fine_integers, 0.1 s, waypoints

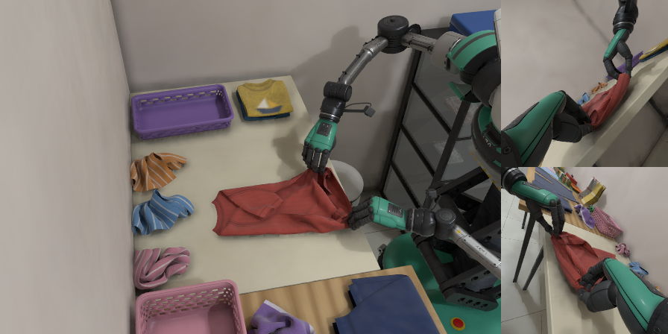R 526 -151 802, 6 13 -99, 61 78 14, 0, tips 16 43 122, 20 59 125, 5 57 125, -13 54 122, -27 56 110. L 493 35 790, 61 -33 -72, -63 34 -70, 0, tips 15 -39 125, 20 -51 126, 4 -48 126, -13 -47 122, -27 -49 109. Base. Camera 921 792 1772, -14 -71 -69, -98 19 0
52603,-15124,80215,10029,29500,2254,0,1604,4338,12158,2036,5901,12478,457,5729,12465,-1260,5427,12184,-2713,5554,10959,49337,3528,78979,-13392,22299,-9061,0,1506,-3895,12505,2025,-5148,12584,394,-4831,12629,-1270,-4705,12204,-2713,-4903,10950,0,0,0

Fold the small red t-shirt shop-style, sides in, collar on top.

52211,-15608,80251,6885,30185,4507,16,1621,5129,11848,2012,5077,12175,380,5547,12382,-1261,5519,12183,-2702,5552,10960,49354,3554,79045,-13381,22298,-9014,72,1728,-5891,11761,1964,-4004,12197,459,-4211,12312,-1266,-4771,12196,-2702,-4973,10873,46,5,0
